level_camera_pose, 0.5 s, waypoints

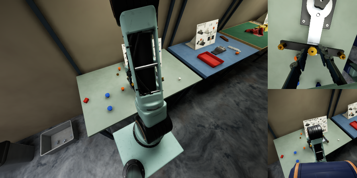R -8 595 473, 0 100 0, 79 0 -62, 38. Base. Head -27 55. Camera 719, 0 82 57, 100 0 0
R498649368500600500579500438038 B500500500 E500500

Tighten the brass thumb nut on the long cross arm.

R498649368500600500593500537038
